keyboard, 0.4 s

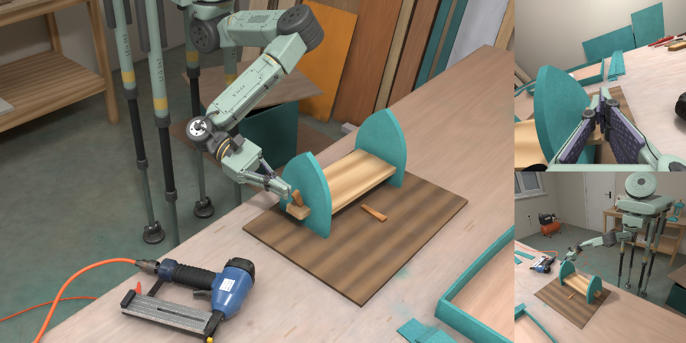R 55 749 953, 76 18 -63, -65 31 -70, 0. Base. Camera 884, 0 59 80, 100 0 0

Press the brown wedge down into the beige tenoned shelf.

> d1 r3 s6 i4 e1 l4
